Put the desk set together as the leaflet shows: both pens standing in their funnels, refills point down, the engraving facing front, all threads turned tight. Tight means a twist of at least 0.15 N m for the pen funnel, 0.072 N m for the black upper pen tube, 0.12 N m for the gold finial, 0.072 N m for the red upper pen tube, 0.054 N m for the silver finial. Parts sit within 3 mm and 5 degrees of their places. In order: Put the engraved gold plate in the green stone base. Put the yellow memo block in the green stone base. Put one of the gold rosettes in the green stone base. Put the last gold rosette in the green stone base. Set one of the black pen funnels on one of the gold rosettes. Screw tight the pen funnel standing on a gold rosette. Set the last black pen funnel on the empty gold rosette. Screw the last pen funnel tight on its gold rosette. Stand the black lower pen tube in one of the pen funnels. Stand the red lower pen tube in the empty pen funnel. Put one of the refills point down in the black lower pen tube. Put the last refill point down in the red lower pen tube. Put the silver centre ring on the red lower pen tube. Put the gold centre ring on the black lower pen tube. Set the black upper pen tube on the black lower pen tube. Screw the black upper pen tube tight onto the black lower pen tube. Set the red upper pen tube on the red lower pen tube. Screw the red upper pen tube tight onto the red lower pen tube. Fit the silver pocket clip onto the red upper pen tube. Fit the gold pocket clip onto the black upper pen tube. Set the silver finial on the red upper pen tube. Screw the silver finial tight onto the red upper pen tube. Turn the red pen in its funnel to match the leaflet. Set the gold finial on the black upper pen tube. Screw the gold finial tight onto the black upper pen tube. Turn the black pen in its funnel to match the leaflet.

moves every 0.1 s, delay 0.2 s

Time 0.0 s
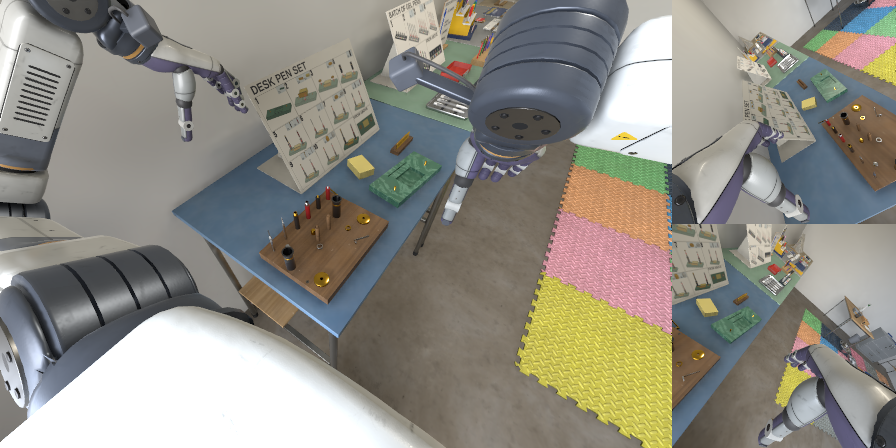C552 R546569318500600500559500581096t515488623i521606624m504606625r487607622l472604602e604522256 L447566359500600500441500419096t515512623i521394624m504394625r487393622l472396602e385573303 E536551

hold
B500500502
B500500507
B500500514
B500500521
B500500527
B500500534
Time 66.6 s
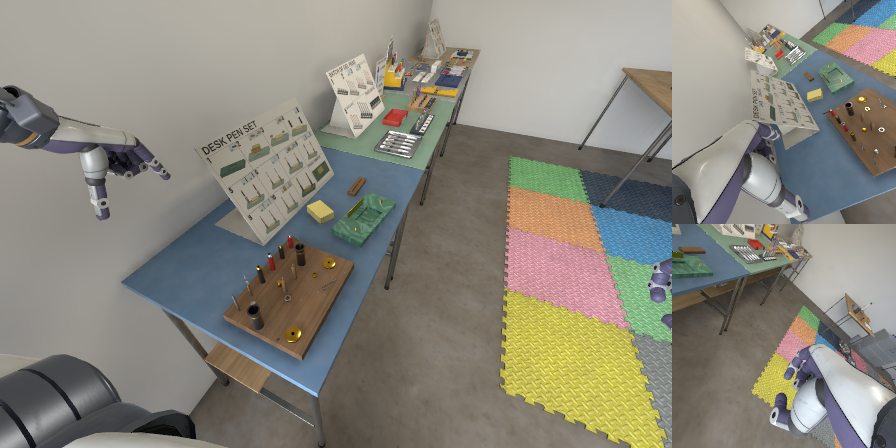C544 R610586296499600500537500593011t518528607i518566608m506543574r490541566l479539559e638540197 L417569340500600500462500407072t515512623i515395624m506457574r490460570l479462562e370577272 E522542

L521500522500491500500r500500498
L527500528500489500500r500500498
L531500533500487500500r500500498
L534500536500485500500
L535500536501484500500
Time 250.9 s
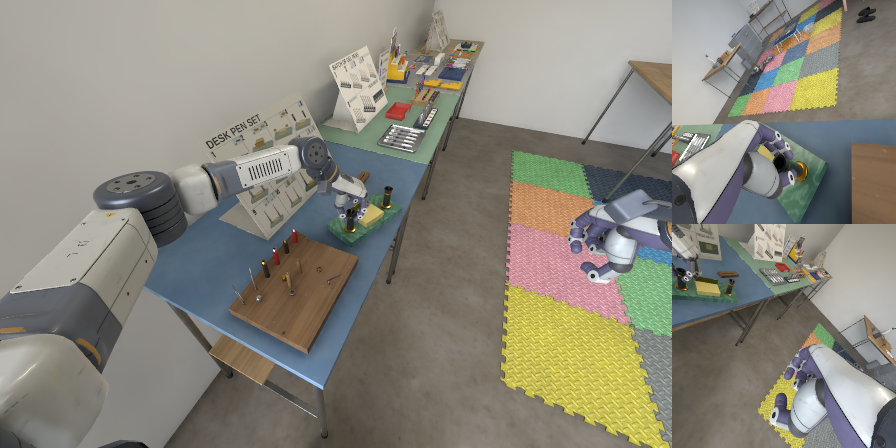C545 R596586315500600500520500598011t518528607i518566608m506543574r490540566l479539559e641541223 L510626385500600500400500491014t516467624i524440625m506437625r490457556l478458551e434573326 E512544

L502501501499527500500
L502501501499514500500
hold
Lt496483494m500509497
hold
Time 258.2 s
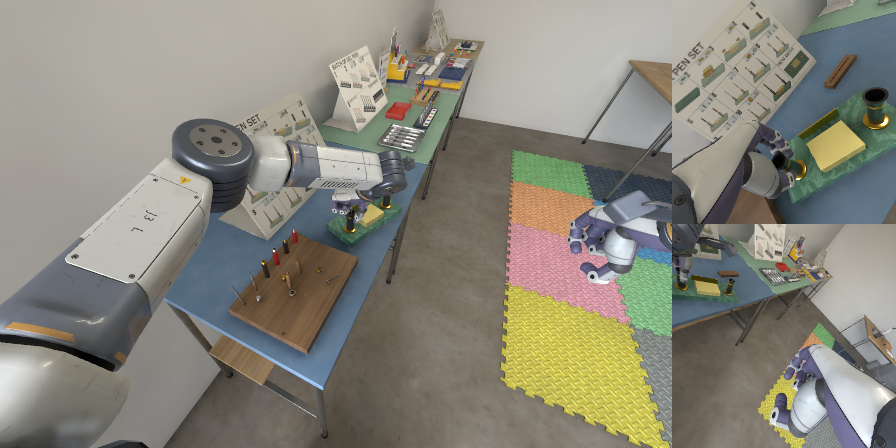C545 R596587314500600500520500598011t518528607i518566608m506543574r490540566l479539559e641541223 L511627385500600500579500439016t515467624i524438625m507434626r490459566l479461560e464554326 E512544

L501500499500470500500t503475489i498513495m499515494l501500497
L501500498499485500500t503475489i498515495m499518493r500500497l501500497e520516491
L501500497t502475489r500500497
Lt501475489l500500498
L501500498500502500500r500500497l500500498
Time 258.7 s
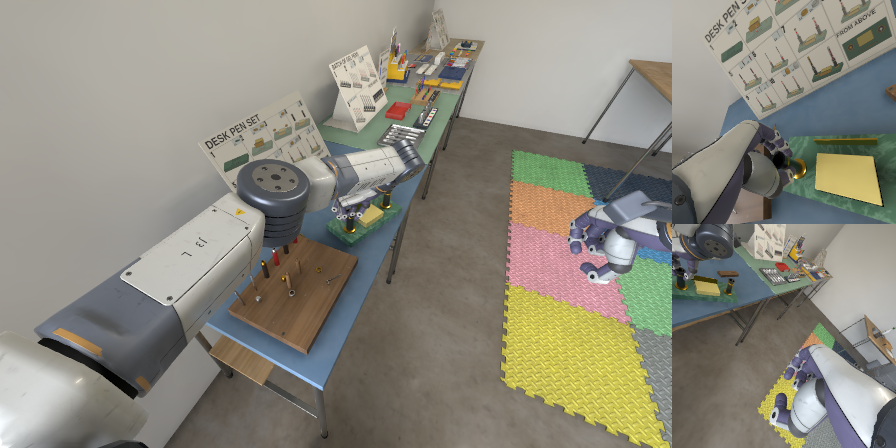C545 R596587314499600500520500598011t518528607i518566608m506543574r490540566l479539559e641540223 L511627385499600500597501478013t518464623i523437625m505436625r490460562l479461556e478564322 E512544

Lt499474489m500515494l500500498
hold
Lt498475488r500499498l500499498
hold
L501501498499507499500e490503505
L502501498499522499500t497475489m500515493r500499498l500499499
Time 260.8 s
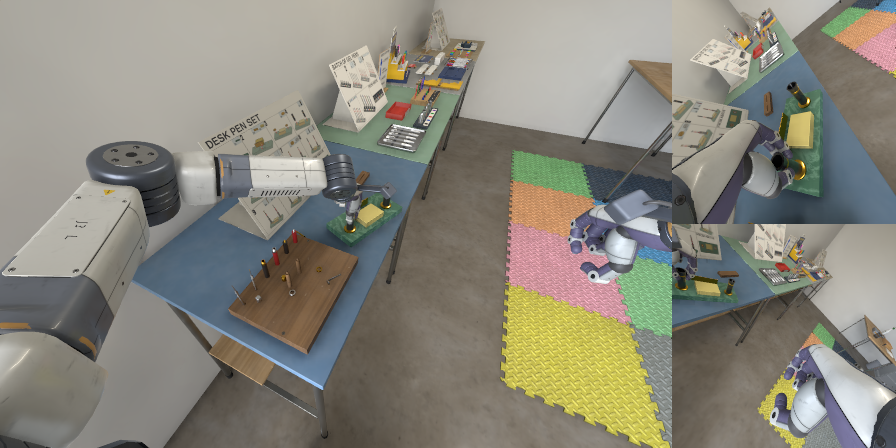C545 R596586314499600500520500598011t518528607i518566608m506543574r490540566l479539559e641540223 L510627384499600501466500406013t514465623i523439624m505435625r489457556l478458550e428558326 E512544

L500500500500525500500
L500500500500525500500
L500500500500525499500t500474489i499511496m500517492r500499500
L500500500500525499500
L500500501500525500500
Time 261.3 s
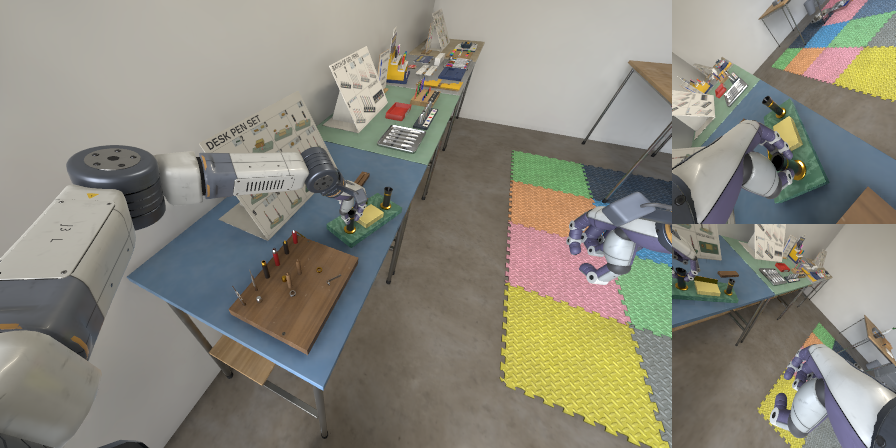C545 R596587314499600500520500598011t518528607i518566608m506543574r490540566l479539559e641541223 L510627384499600500430500429013t513465623i523440624m505436625r489457556l478458550e425559325 E512544

L500500501500526500500
L501500501500526500500
L501500501500526500500
L501500501500525500500
L501500501500525500500t502473488i498508497
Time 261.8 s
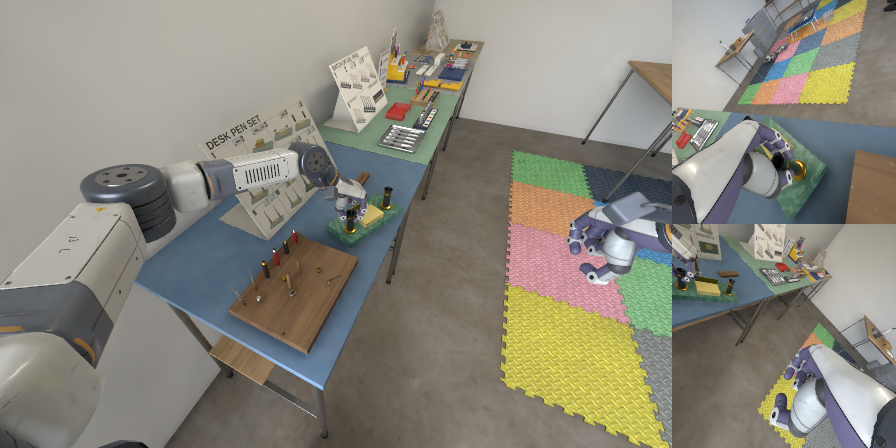C545 R596587315499600500520500598011t518528607i518566608m506543574r490540566l479539559e641541223 L510627384500600500404500472013t513466623i523441624m505436625r490457556l478458550e428568325 E512544

L502500501500526501500
L502500501500526501500
L502500501500525501500
L502500501500524500500
L502499501500515500500
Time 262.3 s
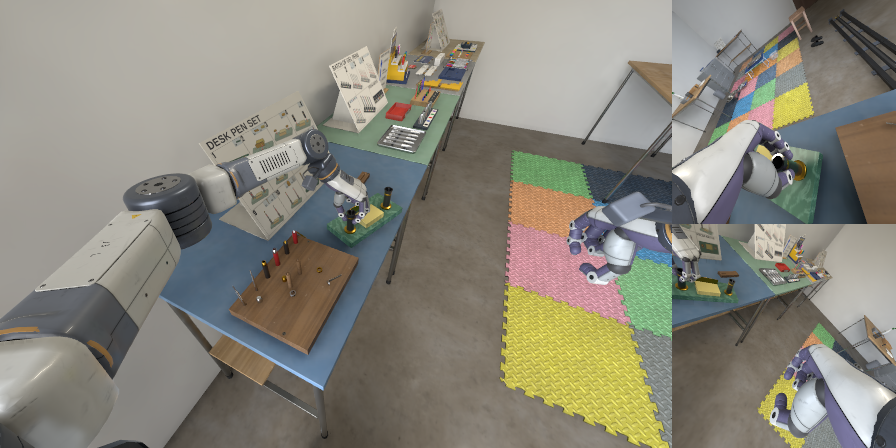C545 R596587315500600500520500598011t518528607i518566608m506543574r490540566l479539559e641541223 L509627385500600500402500518013t513466623i523440624m505437625r490457556l478458550e443571327 E512544

L503499500
L503500500500501501500
hold
hold
L501500500500500500500
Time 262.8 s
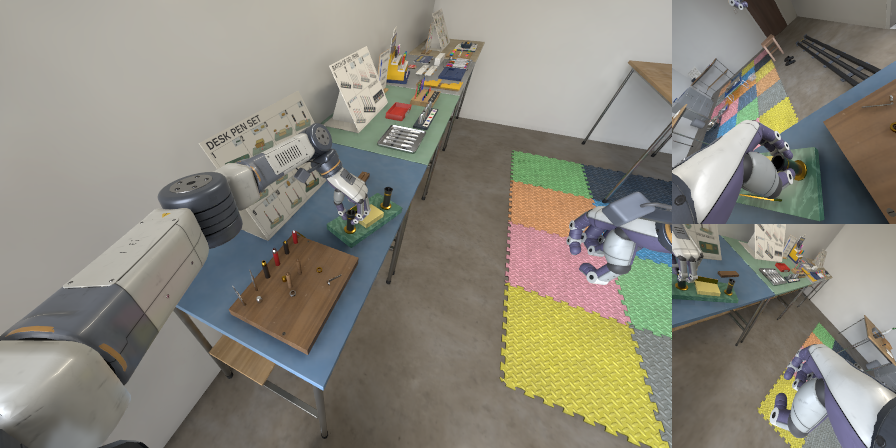C545 R596587315500600500520500598011t518528607i518566608m506543574r490540566l479539559e641541223 L509627385500600500406500535013t514466623i523440624m505437625r490457556l478458550e450571327 E512544

hold
hold
hold
L500500500500500500500
hold
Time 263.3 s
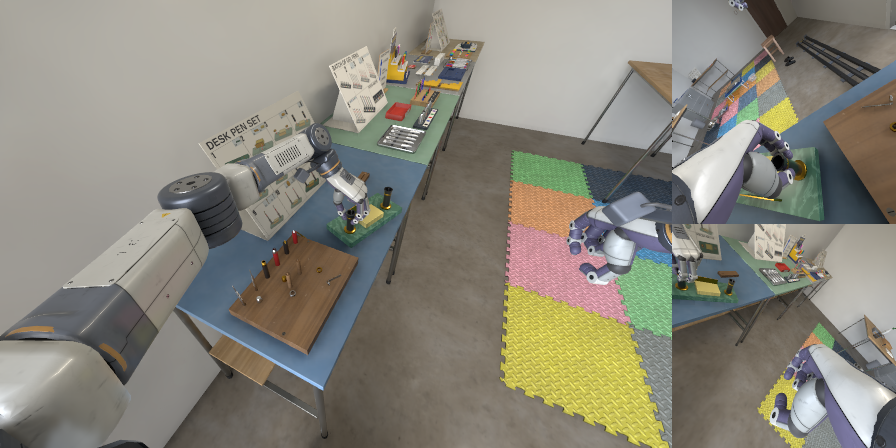C545 R596587314499600500520500598011t518528607i518566608m506543574r490540566l479539559e641541223 L509627385501600500406500535013t514466623i523440624m505437625r490457556l478458550e450571327 E512544

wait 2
L501500500t499475489m500515493
L502500500500500501500t499487495i500505498m500507497
L503500500t500501500i500499500m500499500
Lt500502500i500497500m500498500
L502500500500499500500t500503500i499495500m500495500
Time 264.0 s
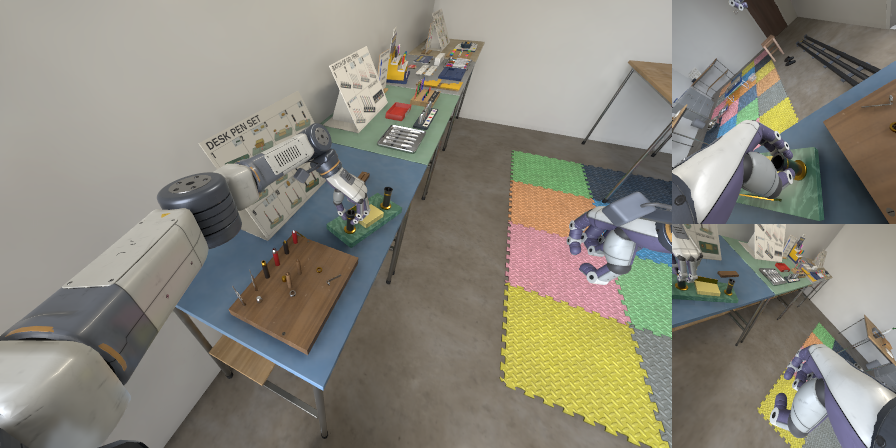C545 R596587314499600500520500598011t518528607i518566608m506543574r490540566l479539559e641541223 L509627385500600500406500535014t514466623i523440624m505436625r490457556l478458550e450571327 E512544

Lt499503500
L501500500500497500500i500498500m500498500
L500500500500484501500
L500500500500470501500t499500499m500501500
L499500499500463500500e451499495
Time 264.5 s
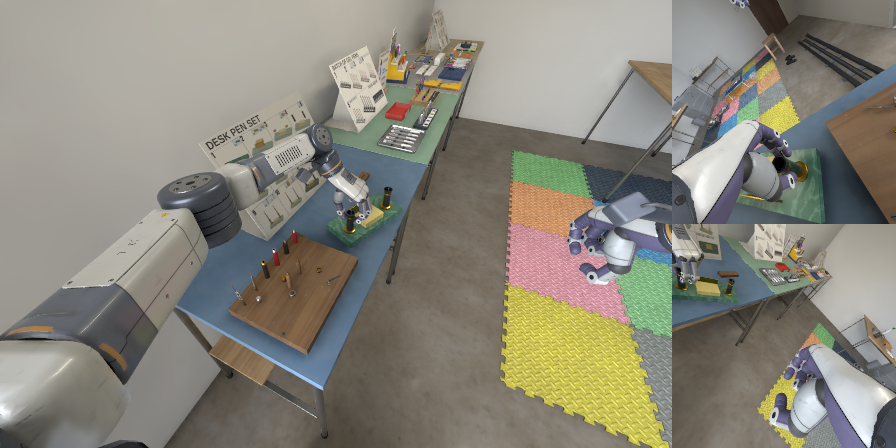C545 R596587314499600500520500598011t518528607i518566608m506543574r490540566l479539559e641541223 L510627385500600500406500533024t515472624i523435624m505432625r490457556l478458550e449571327 E512544

L500499498501462499500t500501500r500501501l500500501
L501499499501461499500i500499500r500502502l501501502
L501500499500462499500t501502501i500498501m501499500r500501504l500501503e477481497
L501500499500464499500i501497501r500503504l501502505
L501500499500465500500t501501501r500501506l500501503e494493499
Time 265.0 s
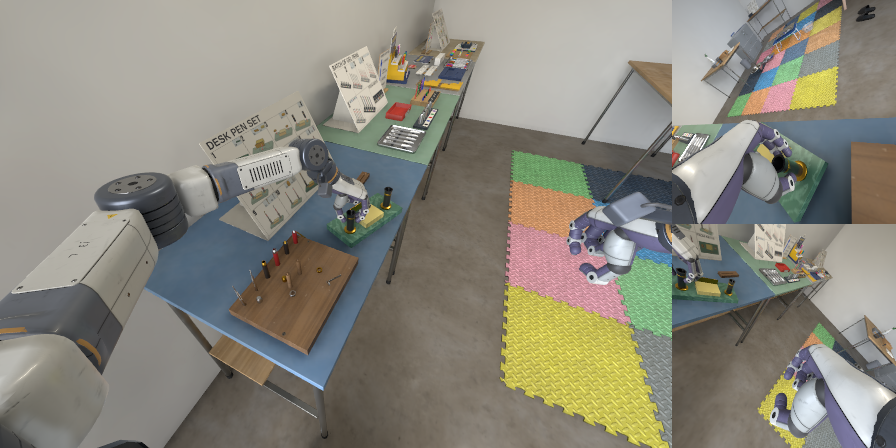C545 R596587314499600500520500598011t518528607i518566608m506543574r490540566l479539559e641541223 L510627385499600500407499463024t514473623i523435624m505433625r490458557l478459552e425567325 E512544

L501501499500462500500r500500504l501502504e499513498
L501501500500459500500r500500504l501501503e507528498
L501500501500456500500t500495500i500504500m500507500r500500503l501501504e517527500
L501500501500452500500t500494500m500510500
L501500501500448500500i500505500m500499500
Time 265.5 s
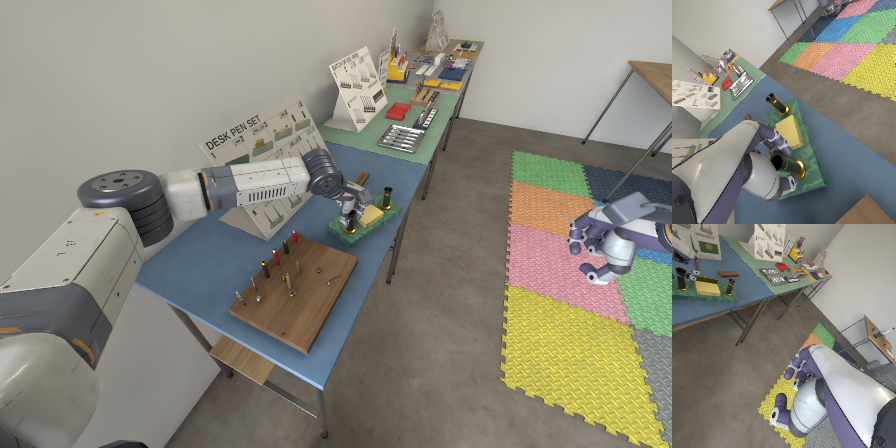C545 R596587314499600500520500598011t518528607i518566608m506543574r490540566l479539559e641541223 L511627384500600500453500412027t515474625i524432625m506432625r490460564l479461558e427572324 E512544

L500501501500447501500t500495500i500505500m500498499r500500501
L500501499500452501500t500496500i500505500
L500500499500471501500t501494498i499502499m500506498e530500502
L499501499t502482493i498509497m499514496r500500497l500499498
Lt503472487i497514494m499519493l501500497
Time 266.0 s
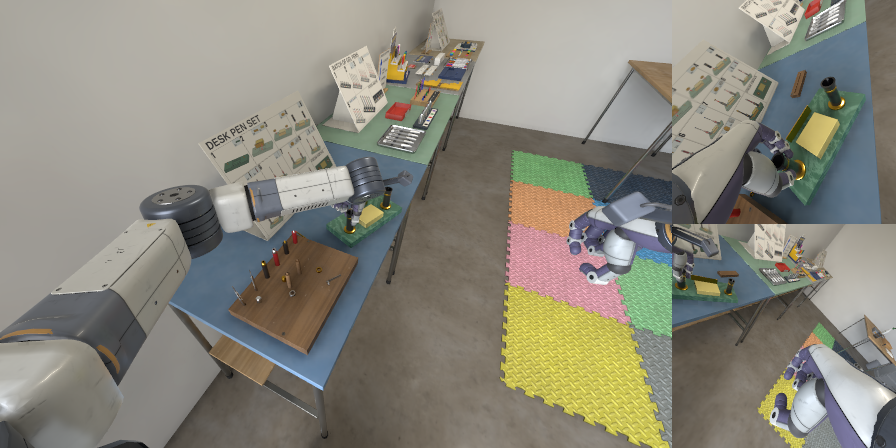C545 R596587314499600500520500598011t518528607i518566608m506543574r490540566l479539559e641541223 L511627385501600501538501407017t515466625i524438626m506431625r490460566l479461560e445575326 E512544

Lt504471486i497515494m499519493
Lt503472487r500500497l501499497
Lr500500497l501500497
Lt502473487
Lr500500497l500500498
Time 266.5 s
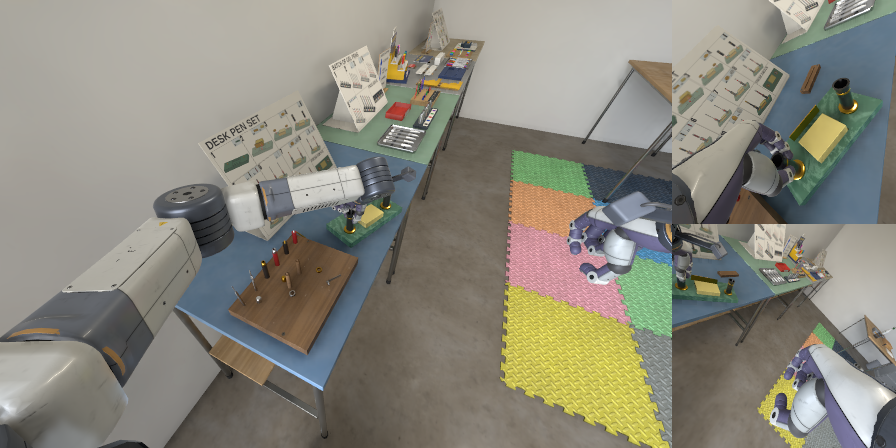C545 R596587314499600500520500598011t518528607i518566608m506543574r490540566l479539559e641541223 L511627385500600501541501409011t516463623i523440625m506434625r490460562l479460556e446575326 E512544

L498500498499502500500
L498500498499511500500t501473487m500518492r500499497l500500498
L498500498499520500500
L498500498499524500500r500499498l500499498
L498500499499524500500
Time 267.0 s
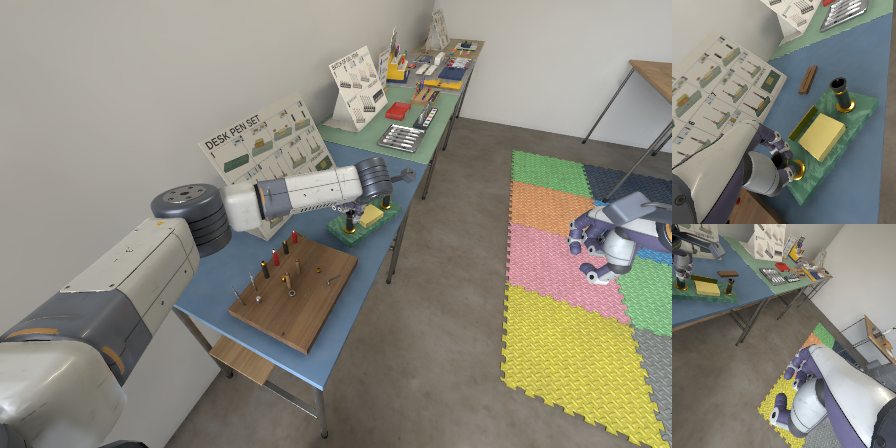C545 R596587314499600500520500598011t518528607i518566608m506543574r490540566l479539559e641541223 L511627385500600501534501406011t517463623i523440625m506434625r490460559l479460553e443575326 E512544

L498500499499524500500e478496498
L498500499499525500500t500473487i498513495r500499499l500499499
L498500499500525500500
L498500500500525500500
L498500500499524500500t499473487m499518492r499499499l500499500
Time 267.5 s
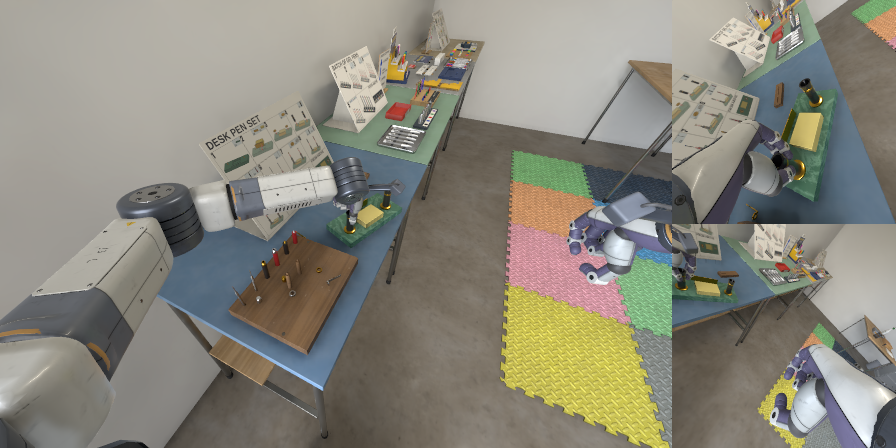C545 R596587314499600500520500598011t518528607i518566608m506543574r490540566l479539559e641541223 L511627384500600500486500401011t517463623i523440624m506435625r490458557l478459551e430574324 E512544

L499500500499524500500
L499500500500525500500
L499500501500524500500e492496499
L499499501500518499500
L499499501500511499500t496473487i498512496
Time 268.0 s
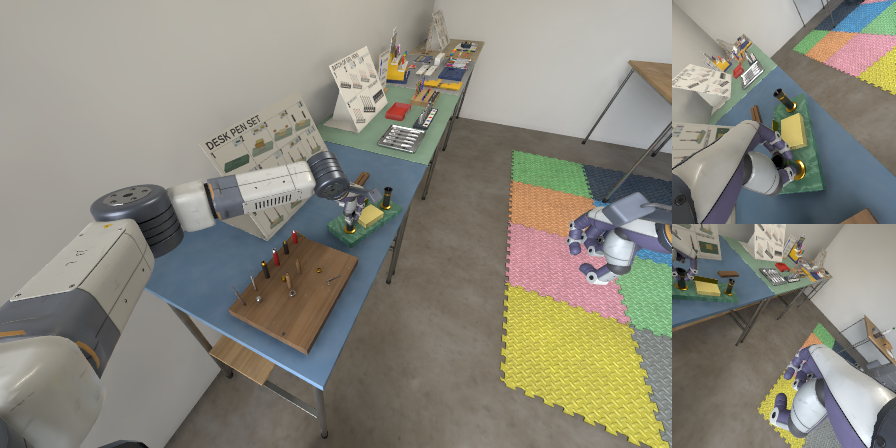C545 R596587314499600500520500598011t518528607i518566608m506543574r490540566l479539559e641541223 L510627384499600501444500417010t518463623i523441624m505435625r490457556l478458551e424573323 E512544

L500500500500508500500
L500499500500508500500t493473487
L500500500500498500500
hold
hold
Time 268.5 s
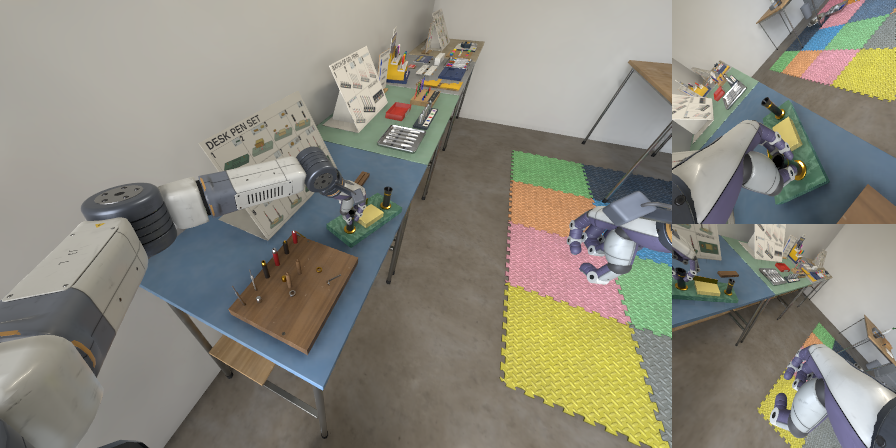C545 R596587314499600500520500598011t518528607i518566608m506543574r490540566l479539559e641541223 L510627384500600501430500428010t519463623i523441625m505436625r490457556l478458551e423573323 E512544

hold
Lt492473487i498511496
L500500500500502500500t492475488i498510496
L500500500500507500500
L499500500500512500500t491476488i499509496m501516493
L499500500500514500500
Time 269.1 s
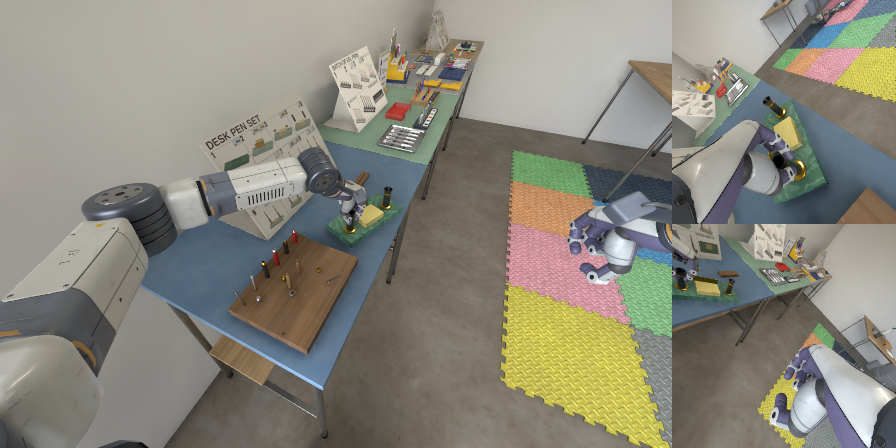C545 R596587314499600500520500598011t518528607i518566608m506543574r490540566l479539559e641541223 L510627384500600501433500426010t518463623i523441625m505436625r490457556l478458551e423573323 E512544

L500500500500513500500
L500500500500508500500t490474487
hold
hold
Lt494476489i498508497m500515493
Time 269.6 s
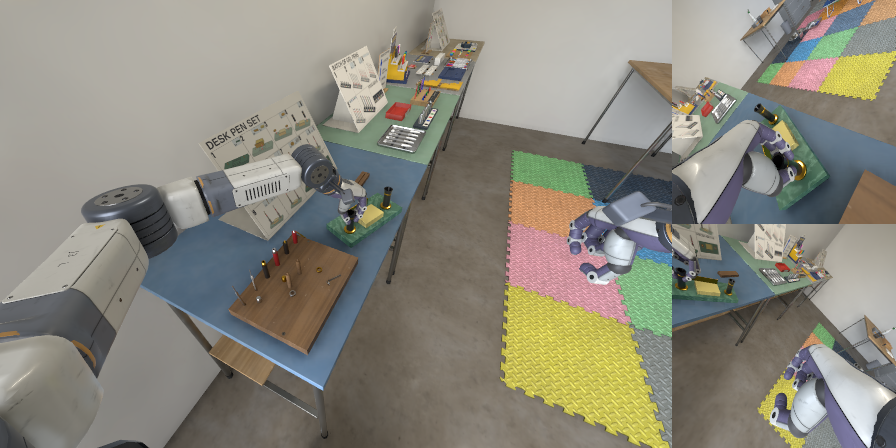C545 R596587314499600500520500598011t518528607i518566608m506543574r490540566l479539559e641541223 L510627384500600501420500440010t518464623i524442624m506436625r490457556l478458551e423574323 E512544

Lt495489496i499503499m500507497
Lt500501500i500499500m500499500
Lt500503500i500497500m500497500
Lt499504500i500496500m500496500
Lt497513500i500489500m500490500r500502502l500501501
L500500500t496515501i500490501m500490500r500502506l501502505
Lt497510501m500496500r500500505l500502503
Li499497501m500502500r500501504l501502506
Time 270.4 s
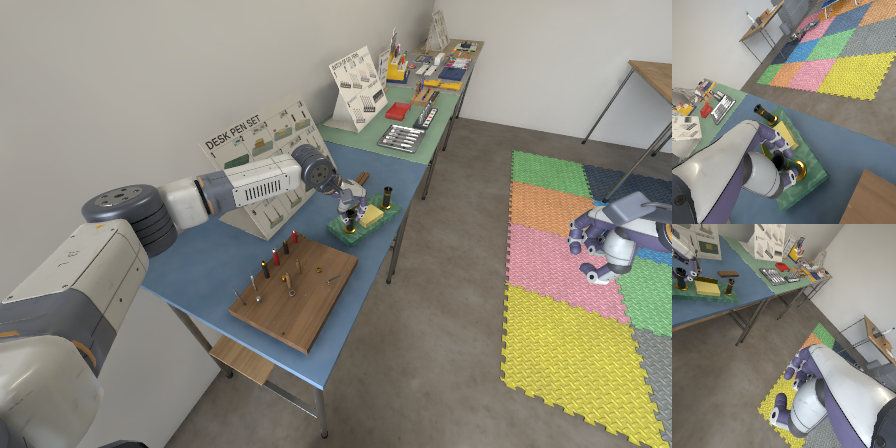C545 R596587314499600500520500598011t518528607i518566608m506543574r490540566l479539559e641541223 L510627384500600501420500440026t518472624i525434624m506428625r490459557l478458551e423574323 E512544

Lr500500502
Lr500500502l501501504
Li500499500r500500502
Lr500500502l500500502
Lr500500502
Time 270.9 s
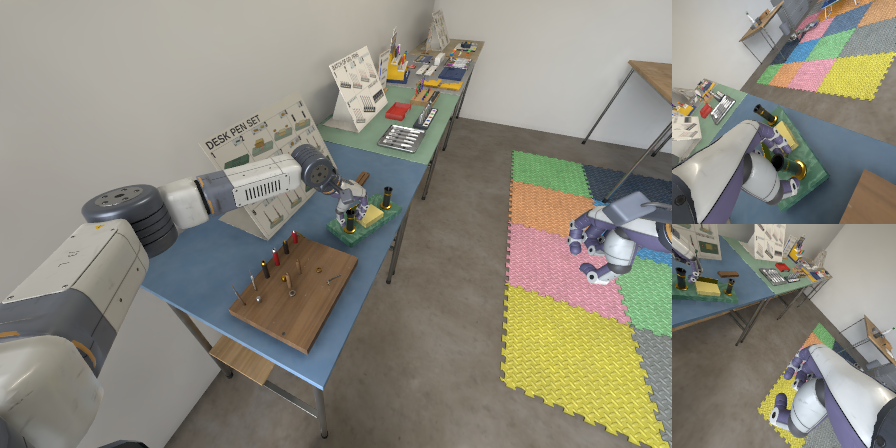C545 R596587314499600500520500598011t518528607i518566608m506543574r490540566l479539559e641541223 L510627384500600501420500441036t515479625i524428626m506428625r490459563l479461559e423574323 E512544

Lr500500502
hold
L500494500l501500500
L500487500
L500482500
L500482500
L500487500
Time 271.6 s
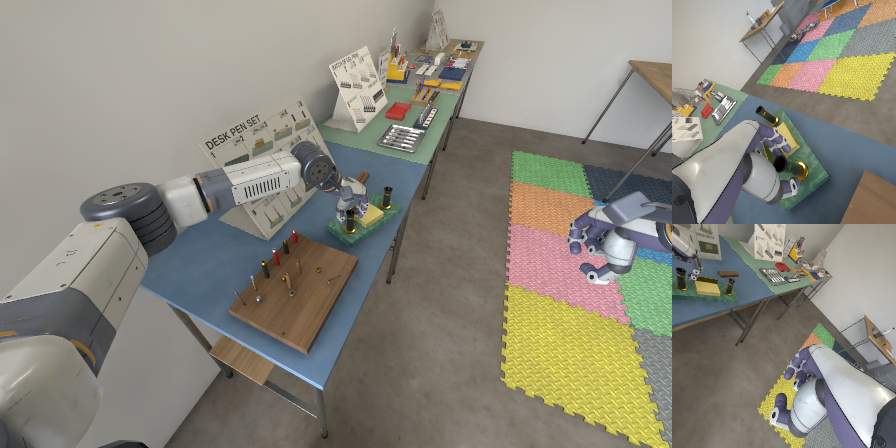C545 R596587314499600500520500598011t518528607i518566608m506543574r490540566l479539559e641541223 L510624384500600501420500441037t515479625i524427625m506428625r490459566l479461560e423572323 E512544

L499495500
hold
hold
hold
Lt500501500i500497500m500501499
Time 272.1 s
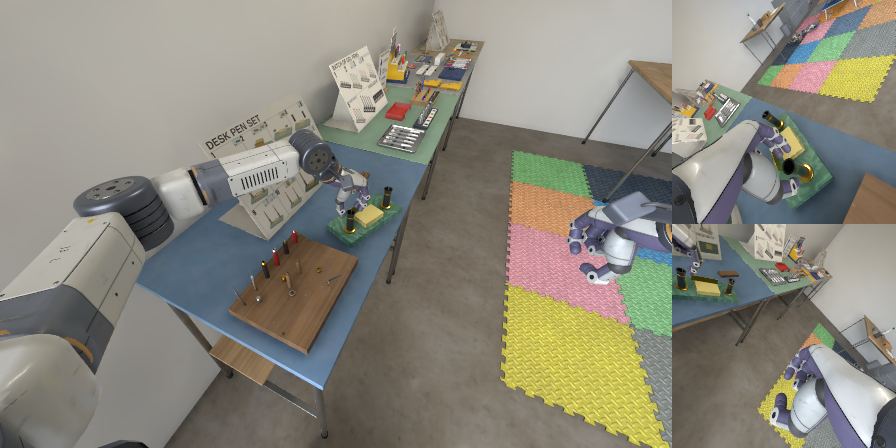C545 R596587314499600500520500598011t518528607i518566608m506543574r490540566l479539559e641541223 L510619384500600501420500440037t515479625i524427625m506428625r490459566l479461560e423570323 E512544

Lt499510501i498488502m499513492
Lt499522501i495476501m499525475
Lt500529499i493472498m500524461
Lt501524497i494479496m501515459
Lm501505477
Li498496499m501501490
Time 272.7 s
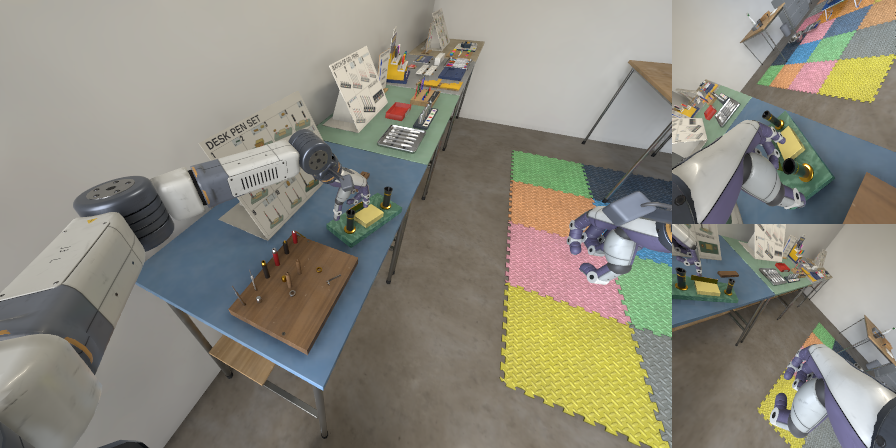C545 R596587314499600500520500598011t518528607i518566608m506543574r490540566l479539559e641541223 L510619384500600501420500440065t515507625i517398625m505455586r490459566l479461560e423570323 E512544

Lm500501496
hold
Lm500500498
hold
hold
hold
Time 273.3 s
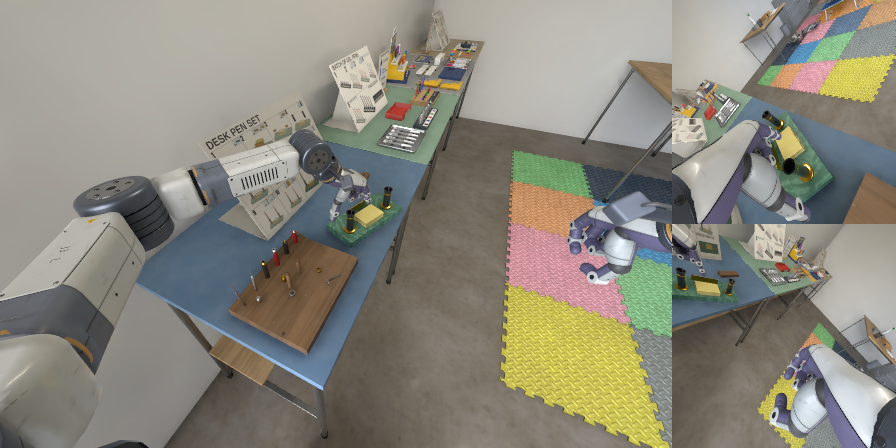C545 R596587314499600500520500598011t518528607i518566608m506543574r490540566l479539559e641541223 L510619384500600501420500440072t516512623i516394624m506456575r490459566l479461560e423570323 E512544

hold
L500499503499496500500
L500497507499492500500
L501496510500489500500e504493502
L501495512500487500500e505492502
L500494513500485500500
L499494515500483500500
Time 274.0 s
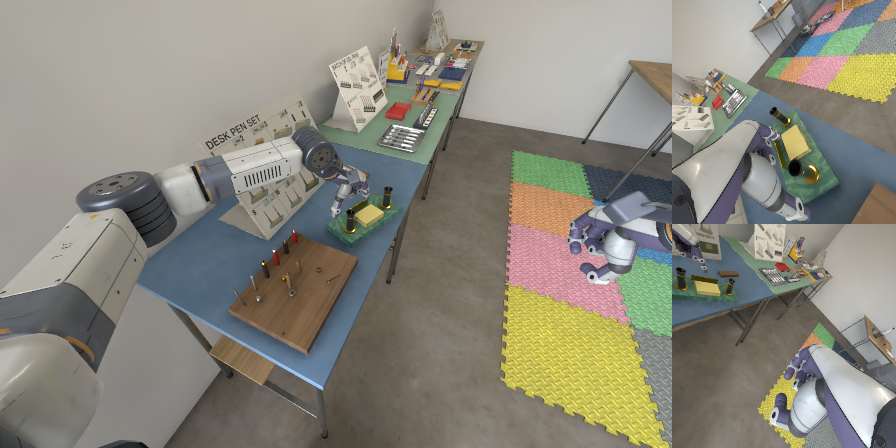C545 R596587314499600500520500598011t518528607i518566608m506543574r490540566l479539559e641541223 L510617388500600500430500429072t516512623i516394624m506456575r490459566l479461560e425568324 E512544

L500495515500483500500
L501494515500483500500
L500494515500482500500
L500494515501482500500
L500494515501483500500
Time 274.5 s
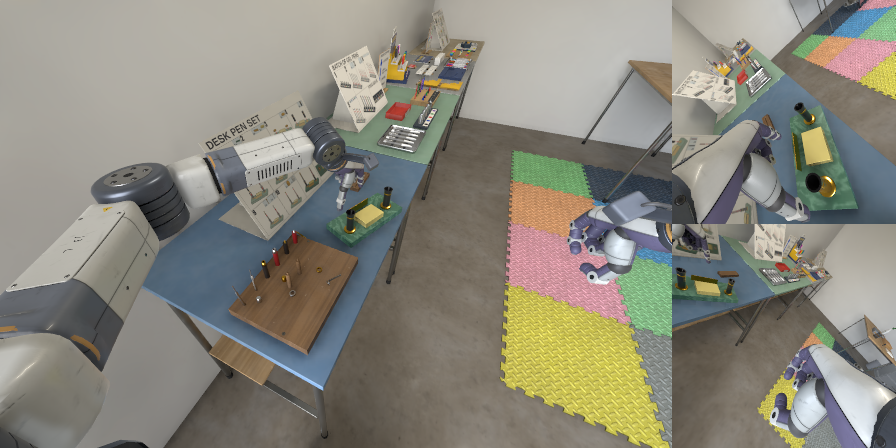C545 R596587314499600500520500598011t518528607i518566608m506543574r490540566l479539559e641541223 L510615395500600500453500412072t516512623i516394624m506456575r490459566l479461560e430566326 E512544

L500494515500483500500
L500494515500483500500
L500494515500483500500e521491503
L500495514500484500500
L500495512500486501500
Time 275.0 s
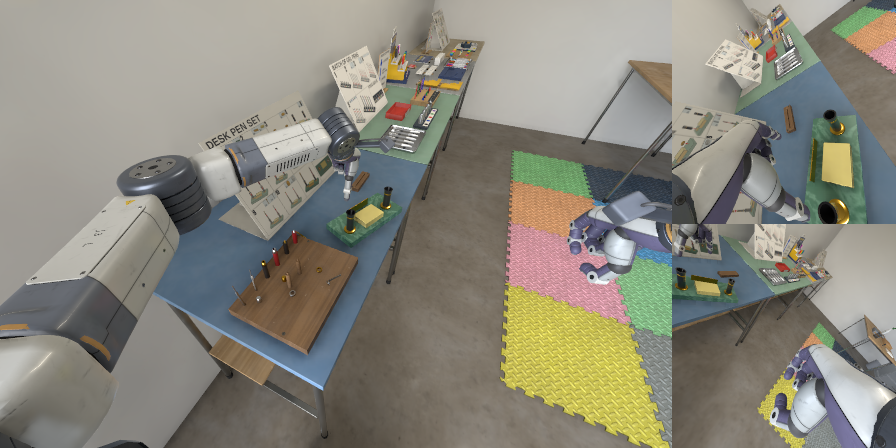C545 R596587314499600500520500598011t518528607i518566608m506543574r490540566l479539559e641541223 L510611404501600500487500401072t516512623i516394624m506456575r490459566l479461560e441563328 E512544

L500497509500489501500
L500497507500492500500
L500498504501495500500
hold
L500500500500500500500
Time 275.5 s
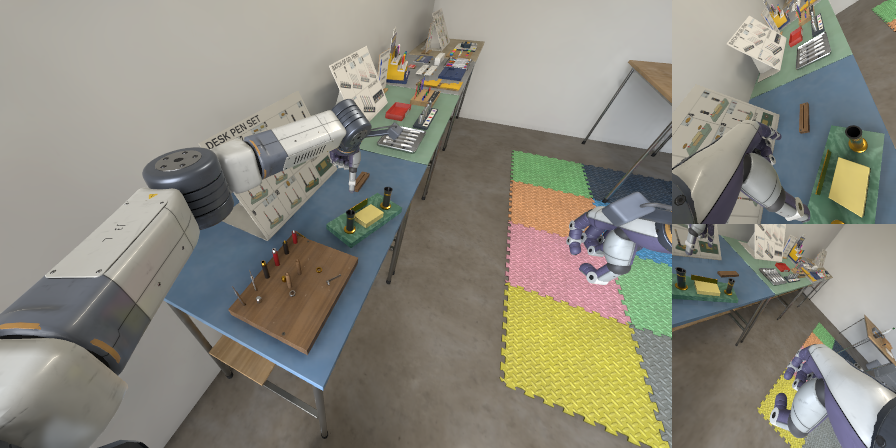C545 R596587314499600500520500598011t518528607i518566608m506543574r490540566l479539559e641541223 L509610409501600499505499400072t516512623i516394624m506456575r490459566l479461560e448561328 E512544

hold
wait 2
B500500499
B500500489
B500500472
B500500458
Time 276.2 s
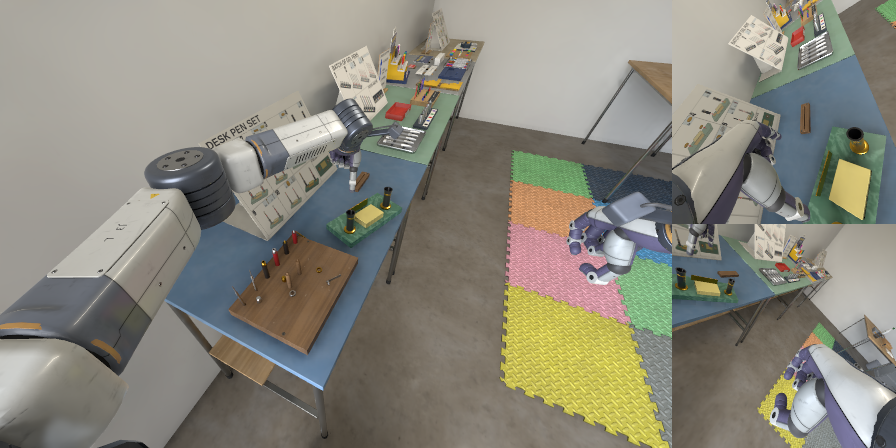C545 R596587314499600500520500598011t518528607i518566608m506543574r490540566l479539559e641541222 L510610409500600500505500400072t516512623i516394624m506456575r490459566l479461560e450561328 E512544

B500500455
B500500464
B500500482
hold
hold
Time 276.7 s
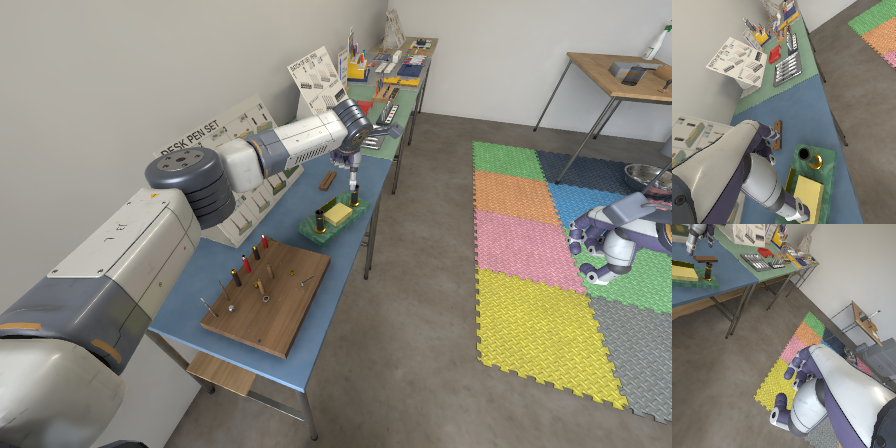C545 R595587315499600500520500598011t518528607i518566608m506543574r490540566l479539559e640541223 L509610409500600500505500400072t516512623i516394624m506456575r490459566l479461560e449561328 E512544

hold
hold
hold
hold
hold
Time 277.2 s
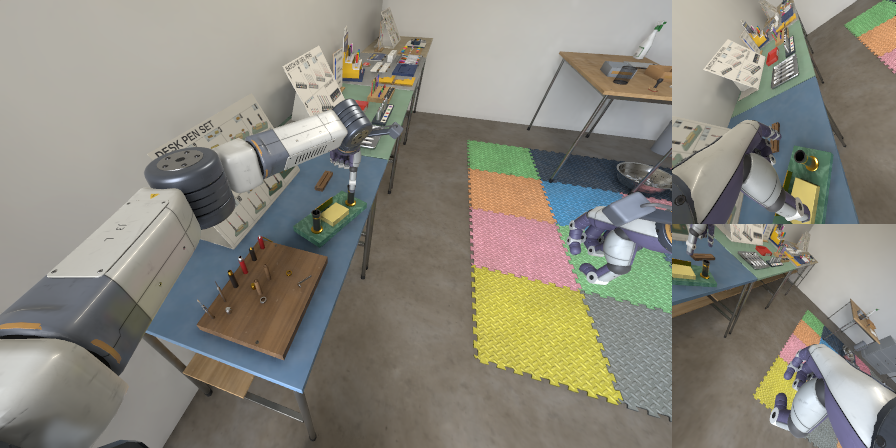C545 R596587314499600500520500598011t518528607i518566608m506543574r490540566l479539559e641541223 L509610409500600500505500400072t516512623i516394624m506456575r490459566l479461560e449561328 E512544

hold
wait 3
Lm500500501
Li503500500m499498515
Li506500501m499481539
Li507500500m499457547
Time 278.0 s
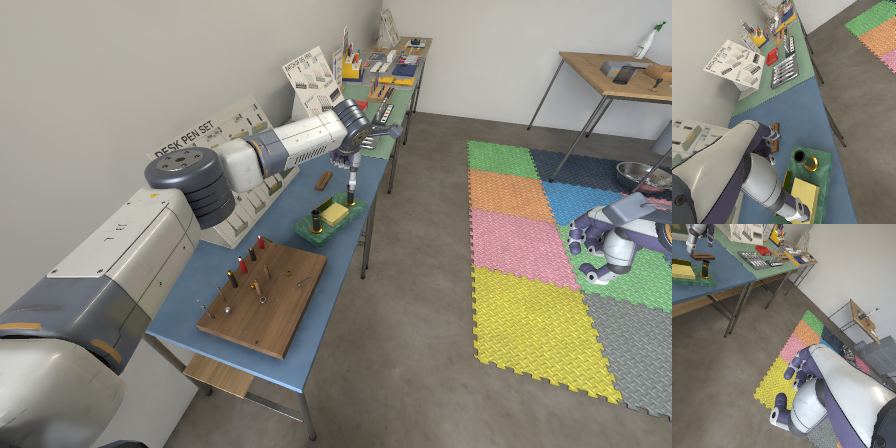C545 R596587314499600500520500598011t518528607i518566608m506543574r490540566l479539559e641541223 L510610409500600500505500400072t516512623i516394624m506456575r490459566l479461560e449561328 E512544

Li505500500m501445534
Li503500500m501453513
Lm501474502
hold
hold
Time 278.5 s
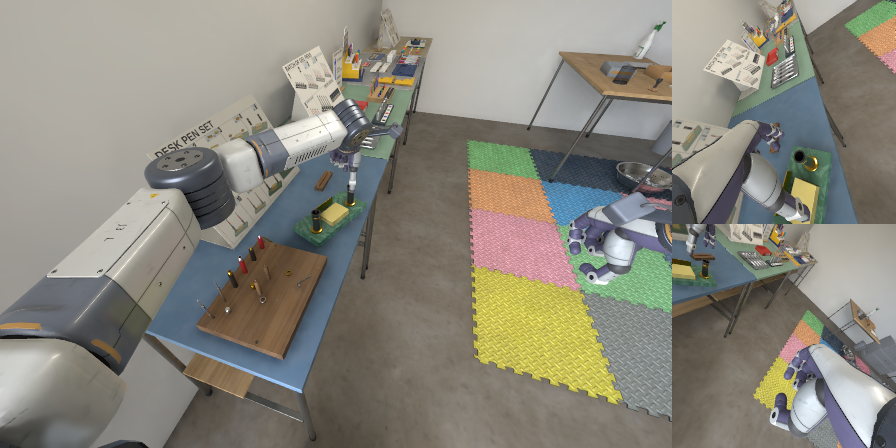C545 R596587314499600500520500598011t518528607i518566608m506543574r490540566l479539559e641541223 L510610409500600500505500400096t516512623i523394624m506399625r490459566l479461560e449561328 E512544

hold
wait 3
L501506504t499486502i500512502m500508500
L503512508500501500500t499482502i500516502m500512500
L504515510500502500500i500515501m500511500
L505515510t500488500i500510500m500511500
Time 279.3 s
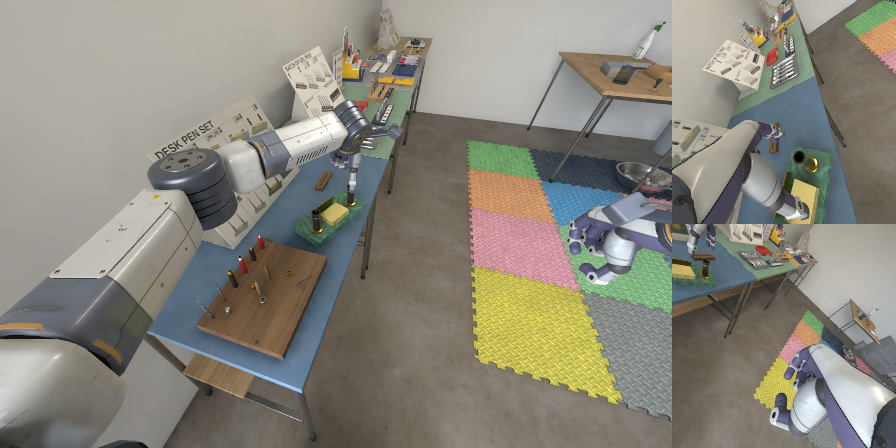C545 R596587314499600500520500598011t518528607i518566608m506543574r490540566l479539559e641541223 L510612411500600500505500400084t515502624i524404626m506400626r490459566l479461560e451562328 E512544

L503512508500501500500t500489500i500509500m500512500
L502508506501501500500t500487500i500510500m500512500
L501504504t500488500i500510500m500512500
Li500510500m500512500
Lt500498500i500506500m500505500
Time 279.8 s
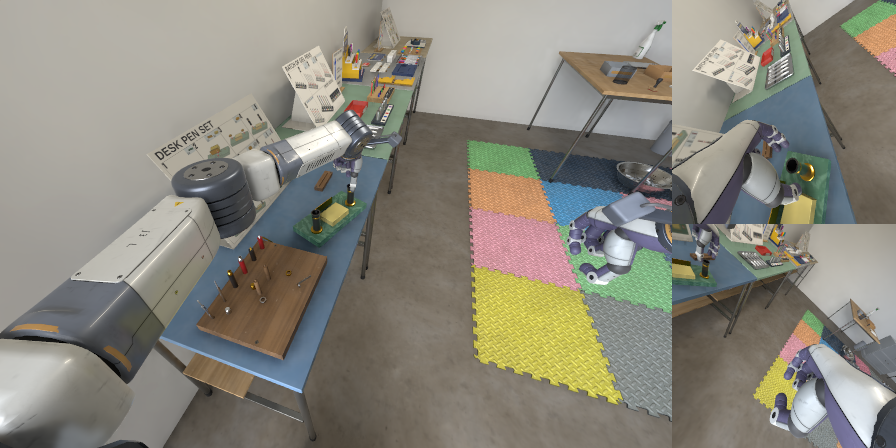C545 R596587314499600500520500598011t518528607i518566608m506543574r490540566l479539559e641541223 L512617415500600500503500400049t515483625i524421626m506418626r490459566l479461560e457565327 E512544

Lt500499500i500504500m500506500
Lt500497499i500503499m500502499
Lt501488497i499507498m500507498r500500498l500500498
Lt500499500i500501500m500501500r500500501l500499500
Lt500503501l500499500
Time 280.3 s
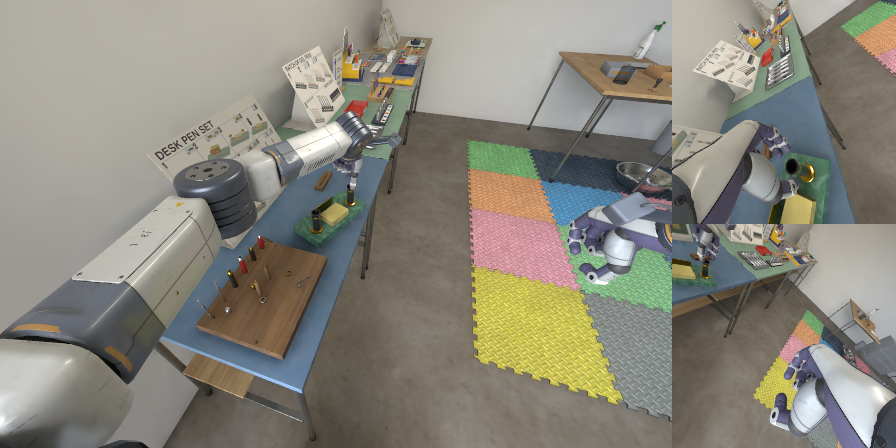C545 R596587314499600500520500598011t518528607i518566608m506543574r490540566l479539559e641541223 L512618415500600500503500400033t515476624i524429625m506428625r490459565l479461559e457565327 E512544

Li501496501l500500501
Li500498500
Lt500501500
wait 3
L500502500
L500505501499500501500
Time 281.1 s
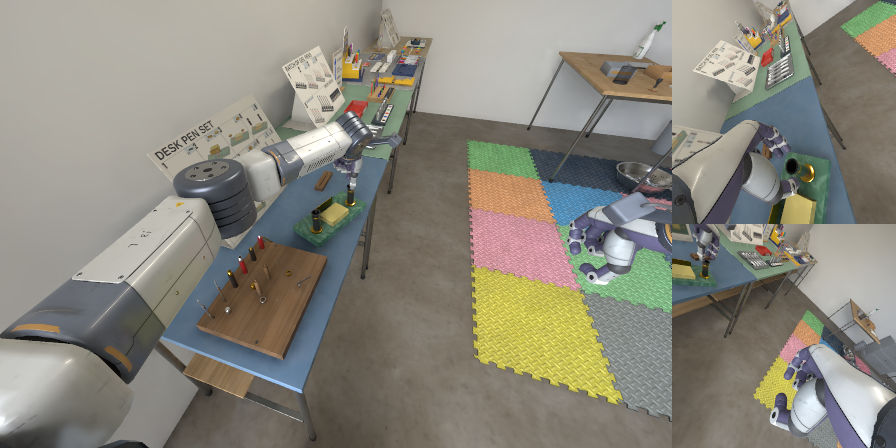C545 R596587314499600500520500598011t518528607i518566608m506543574r490540566l479539559e641541223 L511618415500600500503500400037t515479625i524427625m506428625r490459566l478461560e457565327 E512544

L500509501
L500513500
L500516500
L500515500
L500513500
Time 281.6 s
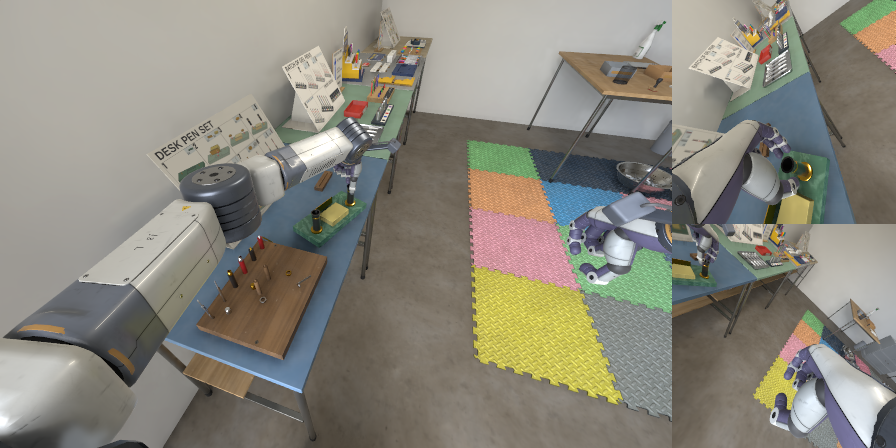C545 R596587314499600500520500598011t518528607i518566608m506543574r490540566l479539559e641541223 L511622415499600499503499400037t515479625i524427625m506428625r490459566l478461560e458567327 E512544

L500510500
L500505500
hold
hold
Lt500493500i500506500m500506500
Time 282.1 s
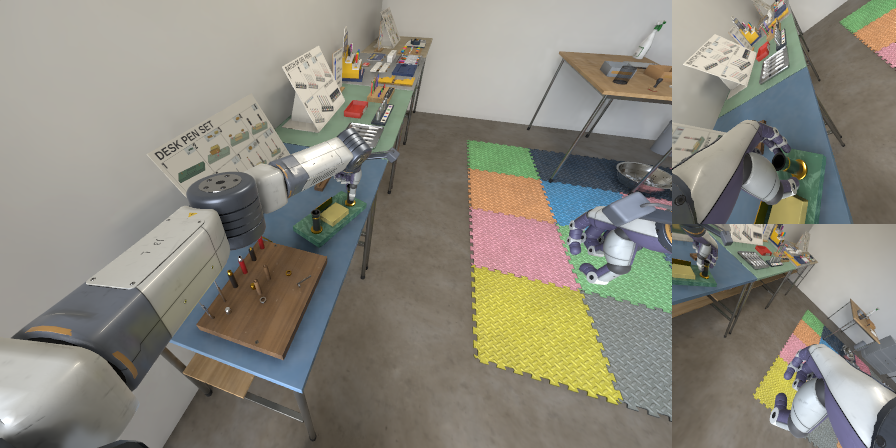C545 R596587314499600500520500598011t518528607i518566608m506543574r490540566l479539559e641541223 L511627415499600499503500400037t515479625i524427625m506428625r490459566l478461560e460570326 E512544

Lt500487500i500512500m500512500
Lt500487500i500512500m500512500
Lt500498499i500501499m500502499
Lt501495498i499502499m500503498r500500498l501500499
Lt501487495i499505498m500506497r500500497l501500497
Lt502482493i499509497m500509496
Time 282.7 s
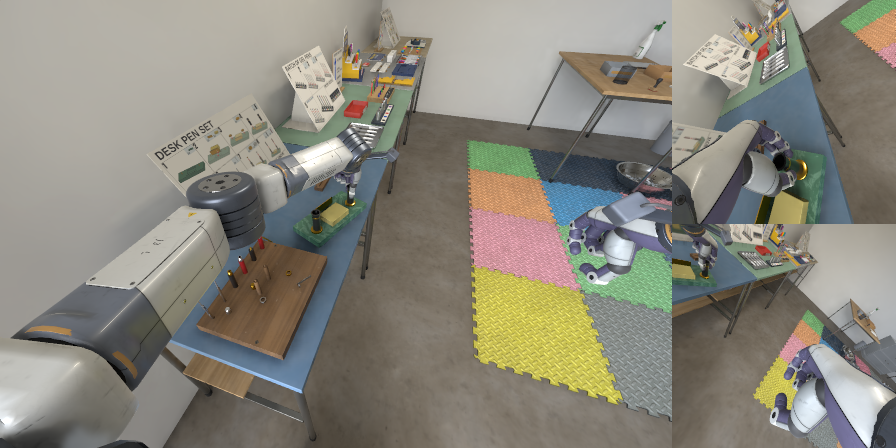C545 R596587314499600500520500598011t518528607i518566608m506543574r490540566l479539559e641541223 L511627415499600500503500400019t515469625i524436625m506436626r490459566l478461560e460570326 E512544

Lt502484494r500500497l501500497
Lt501484494i499509497m500510496r500500497l501500497
Lt500490498i499505499m500507498
Lt500490497m500506498r500500497l500500498
Ll500500498
